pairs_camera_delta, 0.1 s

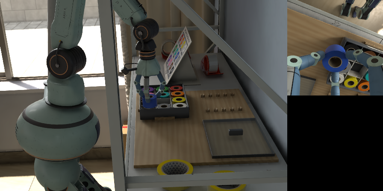R 22 1 1579, 5 92 38, 17 -39 91, 49, tips 0 -32 146, 28 16 146, -28 17 146. Base. Camera 736, -5 -92 -39

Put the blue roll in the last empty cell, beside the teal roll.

position x=+22 y=-18 z=+40 rotation rx=+0.5 ry=+1.7 rz=+1.0 grip=-15 thumb thumb_x=+0 thumb_y=+12 thumb_z=-4 index index_x=-15 index_y=-9 index_z=-6 middle middle_x=+16 middle_y=-9 middle_z=-6 | base forward=+0 left=+0 turn_left=+0.0
